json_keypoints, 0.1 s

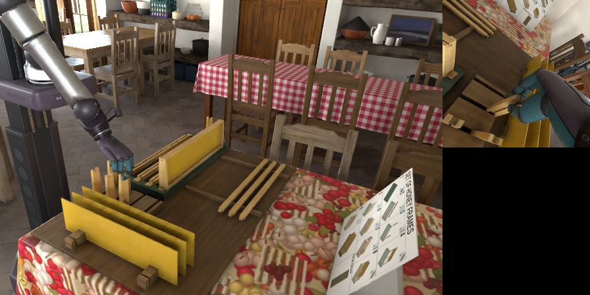R 522 -108 929, 0 0 -100, 100 1 0, 5, tips 15 35 124, 23 55 126, 6 54 126, -10 40 59, -21 40 53. Base. Camera 1234 -802 1526, -41 79 -45, 88 48 5
{"arm": {"points": [522.5, -107.8, 1049.1, 510.0, -108.3, 929.1, 534.6, -108.2, 929.1], "thumb": [15.4, 35.2, 124.3], "index": [23.0, 55.3, 125.6], "middle": [5.6, 54.2, 125.8], "ring": [-9.7, 40.4, 58.8], "little": [-21.2, 39.6, 53.3]}, "base": [0.0, 0.0, 0.000]}

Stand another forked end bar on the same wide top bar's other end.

{"arm": {"points": [522.6, -106.2, 1049.7, 512.4, -106.5, 929.7, 532.4, -106.7, 929.7], "thumb": [16.8, 52.9, 118.0], "index": [21.5, 47.4, 122.3], "middle": [5.3, 45.1, 121.5], "ring": [-9.8, 40.9, 57.8], "little": [-20.8, 39.8, 52.8]}, "base": [0.2, 0.0, 0.000]}
